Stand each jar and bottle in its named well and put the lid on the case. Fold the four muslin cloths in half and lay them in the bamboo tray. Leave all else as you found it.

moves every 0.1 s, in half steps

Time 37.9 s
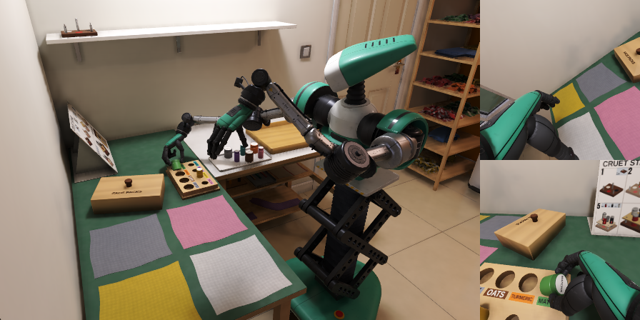C528 R421687603523580445405507471039t515521624i524574625m506576625r490540566l478539559e513639620 L489608478499600500586501550096t515512623i521394624m504394625r487393622l472396602e571607451

Rt500503500
Rt500503500
Rt500501500i499499500m500499500
Rt500506499i499496500m500496499r500500499l501500499
Rt500508498i499495499m500494498r500500497l501500497
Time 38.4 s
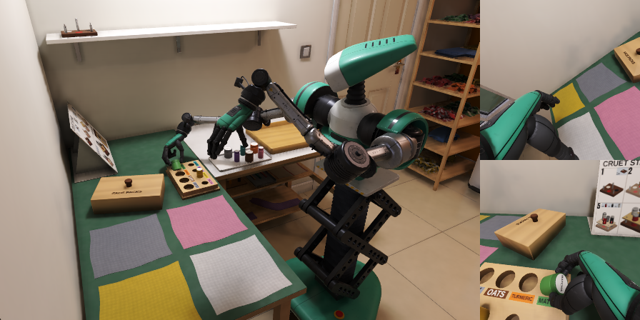C528 R421687603523580445405507470037t515523624i524574625m506576625r490540565l479539559e513639620 L489608478499600500586501550096t515512623i521394624m504394625r487393622l472396602e571607451

Rt500507499m500496499
Rt500508498m500496499r500500497
Rr500500497l500500498
Rt500509498i500496500m500495499l500500498
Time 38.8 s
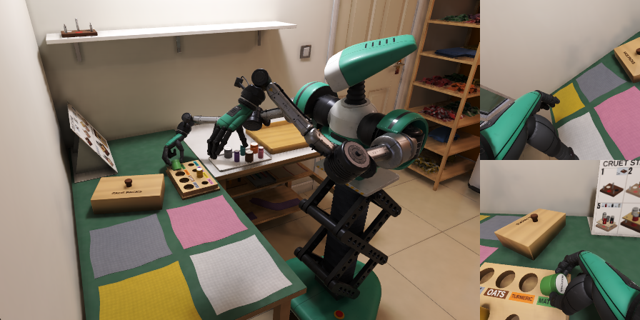C528 R421687603523580445405507470036t515524624i523573625m506575625r491540561l479540555e513639620 L489608478499600500586501550096t515512623i521394624m504394625r487393622l472396602e571607451

Rr500500497l500501498
R500498500t500510498i500495499r500500497l500501498
R500492502m500494499l500501498
R500486502i499495499r499501498l500501498
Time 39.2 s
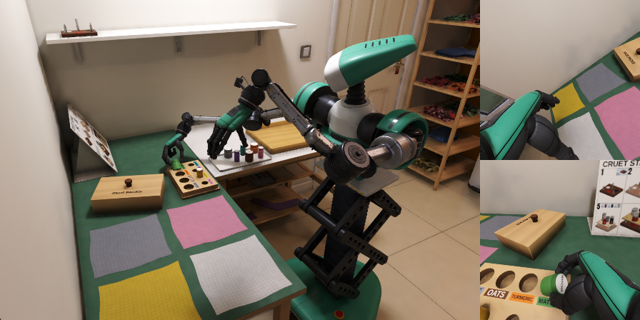C528 R421686603523580445405507471035t515524624i524573625m506575625r491540558l479541553e513639620 L489608478499600500586501550096t515512623i521394624m504394625r487393622l472396602e571607451

R500478502t501511498l500501498
R500474500
R500470500r500501499
R500472498502498500500t501512498
